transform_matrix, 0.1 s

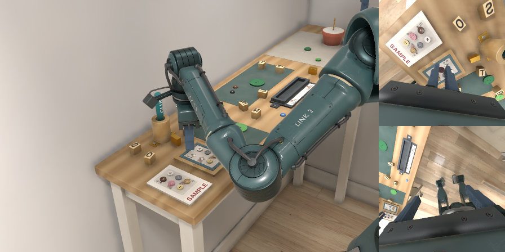R 347 63 1177, 0 0 -100, 0 -100 0, 110. L 154 578 940, 1 1 -100, 100 5 1, 15. Base. Camera -677 561 1508, 85 1 -53, -2 -100 -6
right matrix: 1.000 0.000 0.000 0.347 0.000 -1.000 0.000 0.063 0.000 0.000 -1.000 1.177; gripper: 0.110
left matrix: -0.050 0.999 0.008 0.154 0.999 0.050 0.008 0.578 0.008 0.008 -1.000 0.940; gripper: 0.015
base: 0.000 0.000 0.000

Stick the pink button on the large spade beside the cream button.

right matrix: 1.000 0.000 0.000 0.346 0.000 -1.000 0.001 0.063 0.000 -0.001 -1.000 1.177
left matrix: -0.084 0.996 0.009 0.155 0.996 0.084 0.001 0.558 0.000 0.009 -1.000 0.920; gripper: 0.010
